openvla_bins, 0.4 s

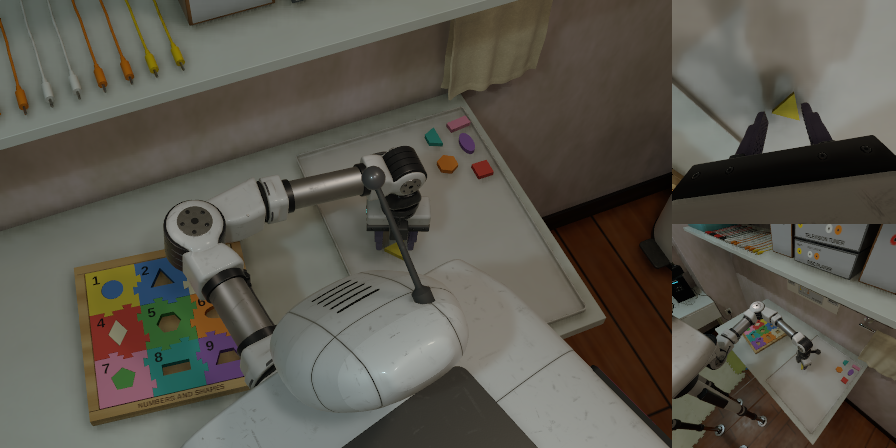R 109 35 1657, 0 55 84, 100 1 0, 47. Base. Camera 1426, 1 -56 -83

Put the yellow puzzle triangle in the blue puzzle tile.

128 133 136 128 128 128 110 128 128 128
